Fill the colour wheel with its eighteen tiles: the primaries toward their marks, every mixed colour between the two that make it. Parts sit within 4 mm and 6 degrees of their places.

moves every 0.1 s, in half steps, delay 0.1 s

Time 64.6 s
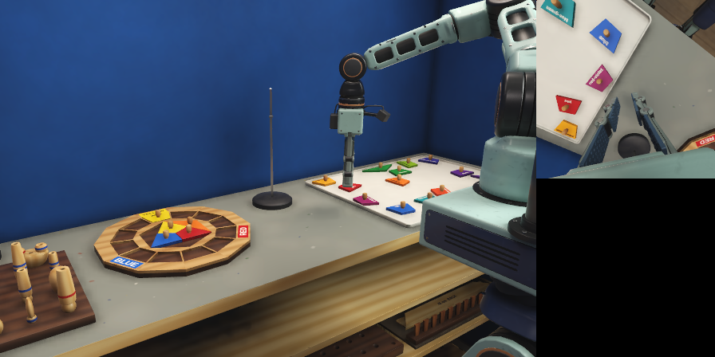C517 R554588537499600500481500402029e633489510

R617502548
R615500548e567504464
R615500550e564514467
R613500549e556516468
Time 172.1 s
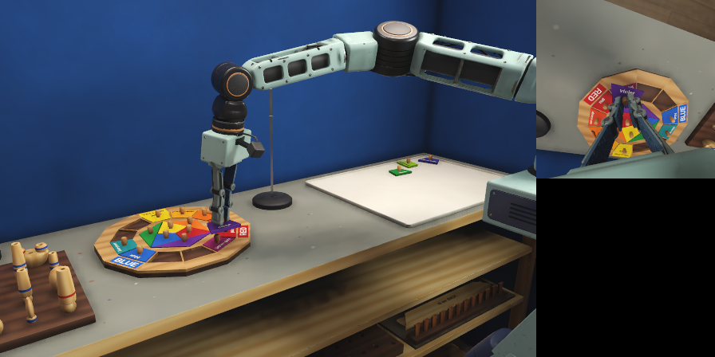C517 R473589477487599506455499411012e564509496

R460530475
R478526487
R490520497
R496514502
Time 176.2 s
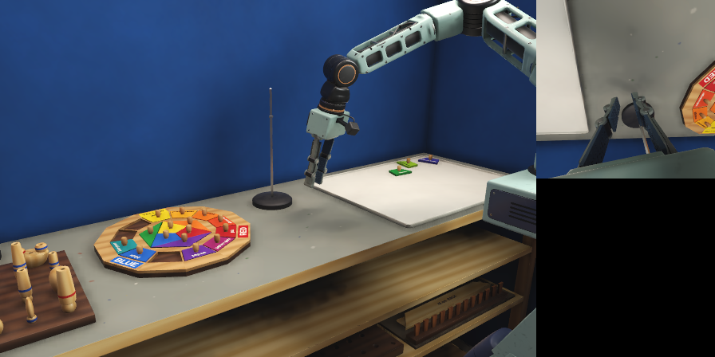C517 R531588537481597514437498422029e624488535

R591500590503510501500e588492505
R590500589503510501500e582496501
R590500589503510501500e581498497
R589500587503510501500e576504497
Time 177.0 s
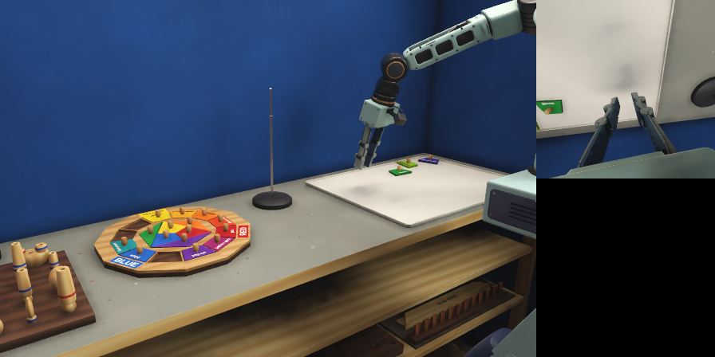C517 R569588574480596520427499432029e660487535

R592502588504510500500e555518491
R590502589504510500500e549520493
R591500590503510501500e545522493
R592500588503510501500e539526495
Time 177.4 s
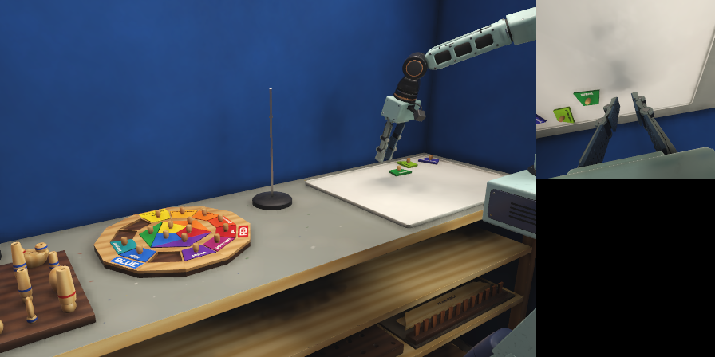C517 R592588596481595523421499439029e673492534

R592500588505510502500e535528496
R590500589505510502500e528530499
R590502589504510500500e519532503
R593502590504510500500e512536508
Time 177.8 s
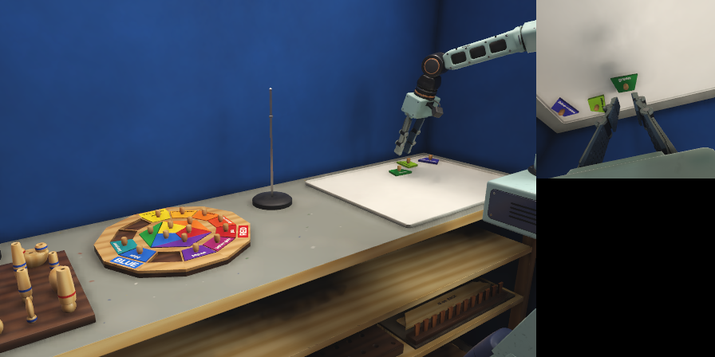C517 R612588616481594527417499444029e681498533

R590502589503510501500e505542511
R590504589503510501500e495544515
R587510588504508500500e486546519
R577518577e478550520
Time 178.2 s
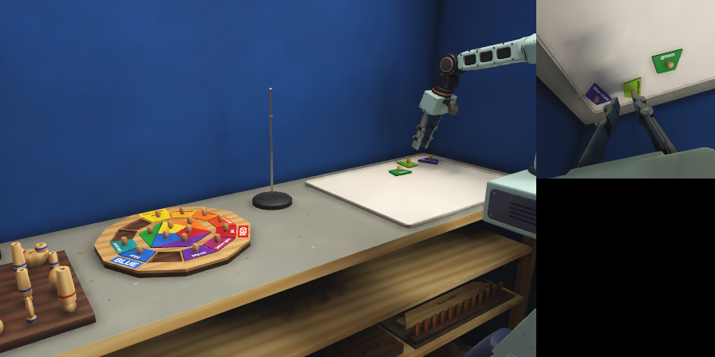C517 R630588633482594529414499450029e682508536

R562524563504504498500
R538526541
R516524519
R503514507502502499500
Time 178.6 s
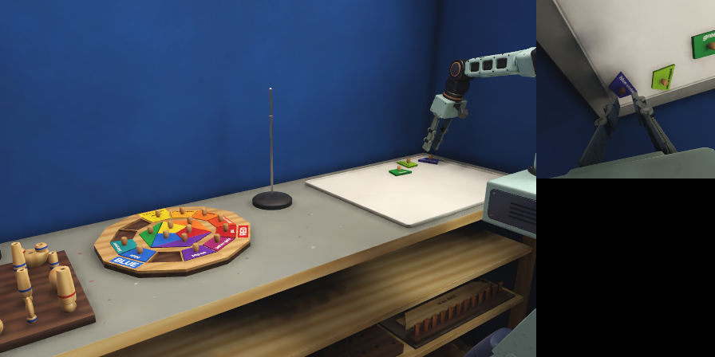C517 R644593646482594530412499452029e676518540

R499504503
hold
hold
R500514500
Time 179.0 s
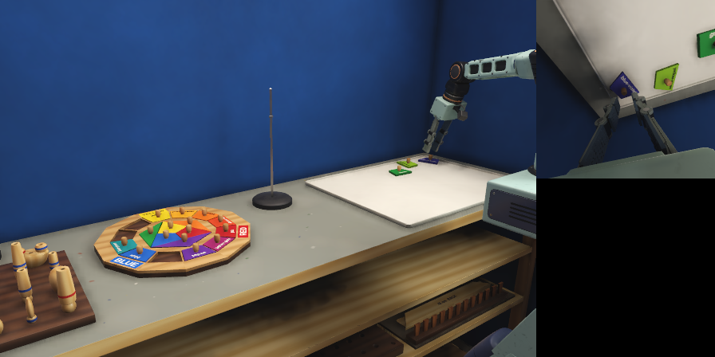C517 R645595647483593531412499453029e676519541

R500530500
R500534500
R500526500
R500514500
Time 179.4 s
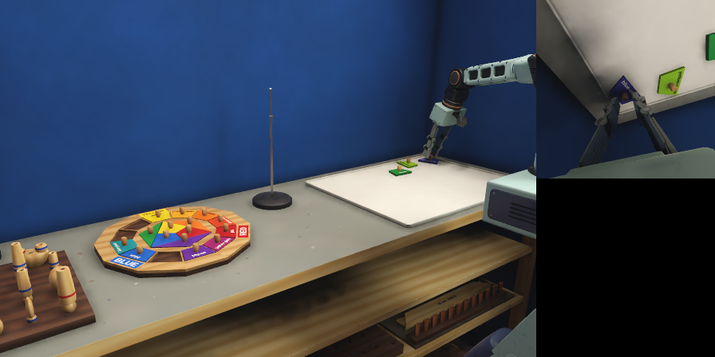C517 R645600647483593531412499453029e675522541

hold
hold
R500500500500500500471
hold
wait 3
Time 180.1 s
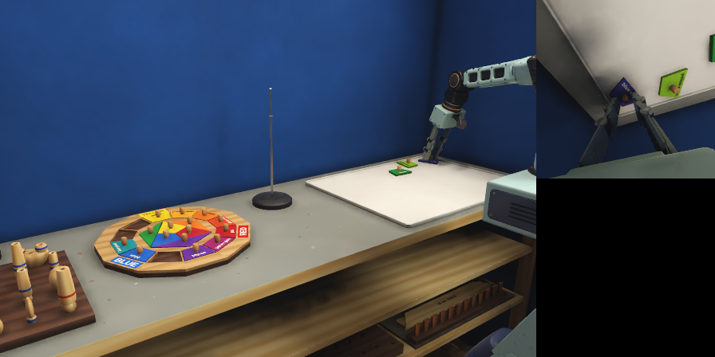C517 R645602648483593531412499453029e675523541

hold
hold
hold
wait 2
R500486500
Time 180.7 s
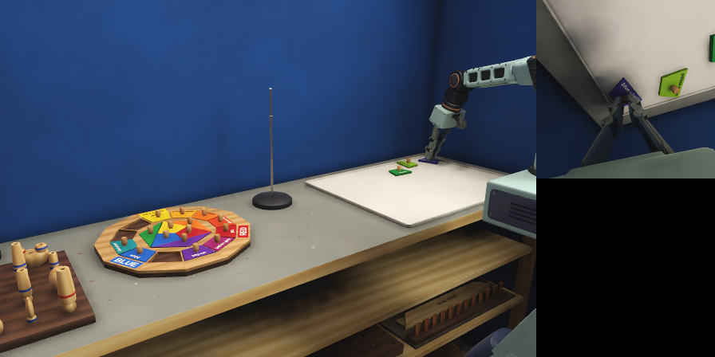C517 R645602648483593531412499453012e675523541

R497470497
R482450483e517466489
R462442466500498500500e528452480
R437450441500496500500e531440476
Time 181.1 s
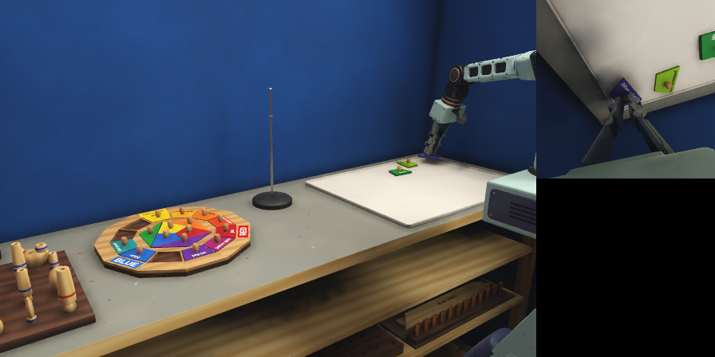C517 R643595646483593531412500453012e677518540

R416468422500496500500e528438473
R407484415498494501500e515446479
R406492413498492501500e506454483
R406498413498490501500e495460489
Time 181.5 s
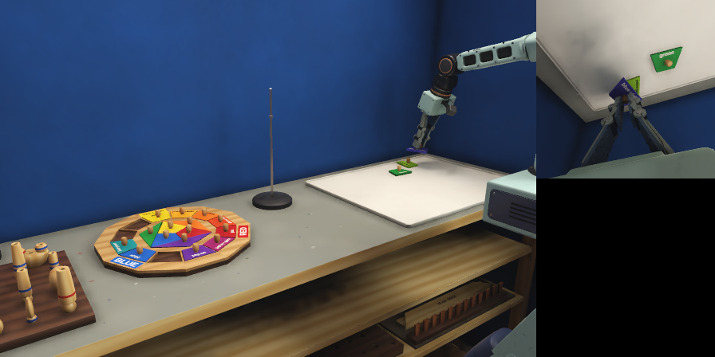C517 R626587631482593532413501450012e683505534

R406500411498490501500e488462492
R404500414498488501500e481468497
R403500414498488501500e474470500
R404500414498488501500e468472502
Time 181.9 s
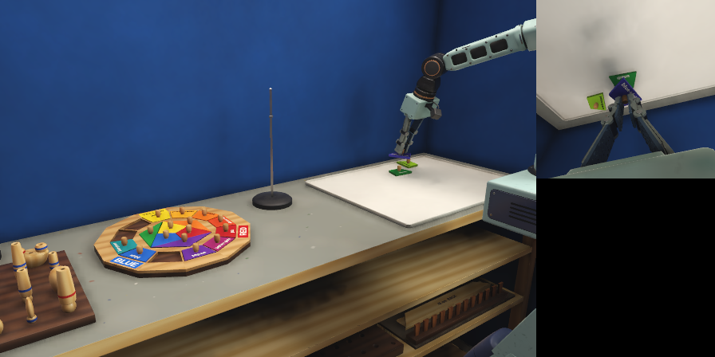C517 R606587611480593530417501444012e680496532

R406500413498486501500e465474504
R406500413498486501500e459478506
R404500412498488501500e454480508
R407498415498488501500e449482508
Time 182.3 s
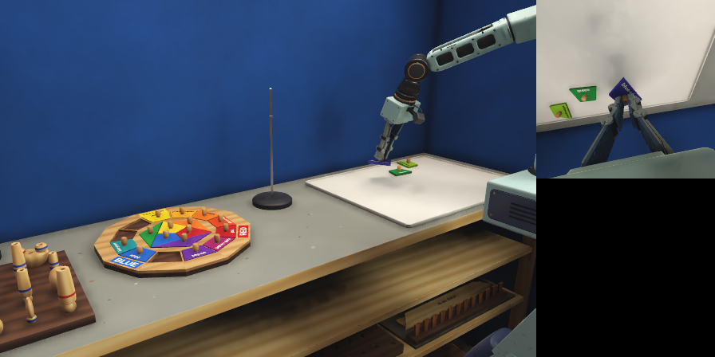C517 R585587592477593528423500436012e672490533

R407500415498488501500e445486509
R406500413499488503500e439488510
R406500411500488500500e435490509
R409500414500486500500e429496507
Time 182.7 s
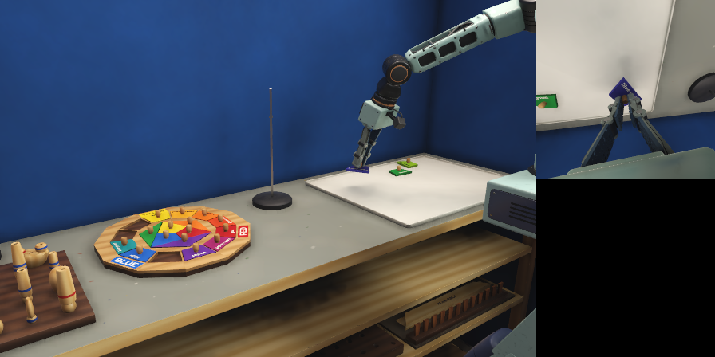C517 R564587572474593525429499430012e659486535

R406500413498486501500e424498505
R406500413498488501500e422500504
R407500415501488502500e418504501
R407500415501488502500e415508498
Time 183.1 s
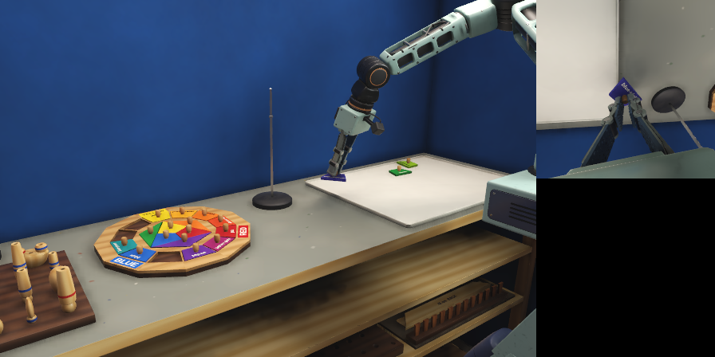C517 R543587553472593523436500423012e642485536

R406500413498488501500e413510494
R406500413498488501500e411512489
R406500413501488502500e410518485
R406500413501488502500e409520479
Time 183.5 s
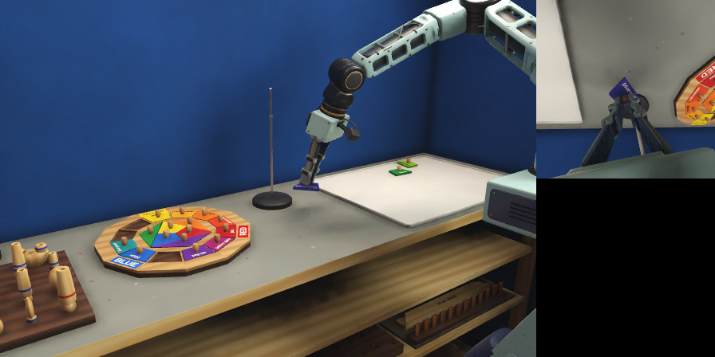C517 R522587534470593520443499418012e622487535

R406500413498486501500e409520472
R407500415500486500500e412524469
R404498414501488502500e411526463
R406500413501488502500e413528456
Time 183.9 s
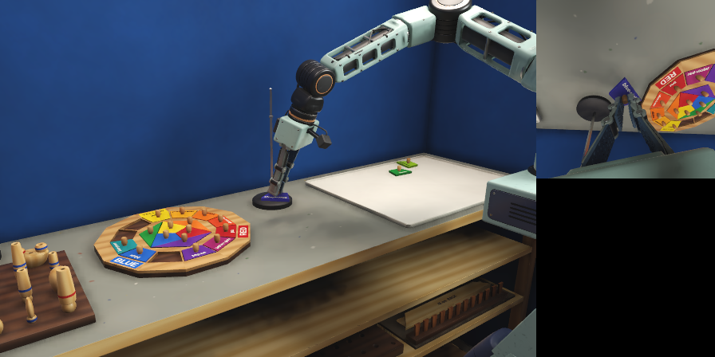C517 R501587515469594517452499412012e602492528

R406500413499488503500e414530448
R407500415499488503500e418530443
R406500413501488502500e420536435
R406500413501490502500e420540427
